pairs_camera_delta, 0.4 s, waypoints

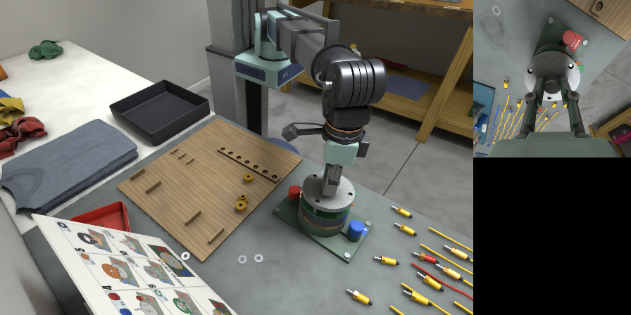R 197 53 580, 6 73 68, 22 -67 71, 29. Camera 581, -6 -73 -68

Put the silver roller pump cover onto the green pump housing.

position x=+1 y=+12 z=+12 rotation rx=+0.0 ry=-0.2 rz=+0.4 grip=-9
